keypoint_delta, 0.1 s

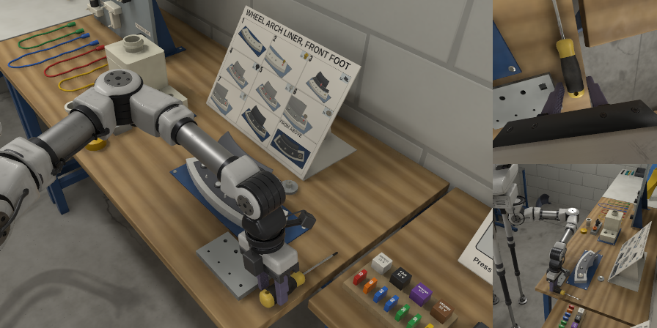R 46 785 537, 11 98 -15, 62 -19 -76, 43. Base. Camera 814, 0 66 75, 100 0 0

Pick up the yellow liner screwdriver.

R501510499501501499501501499 B500500500
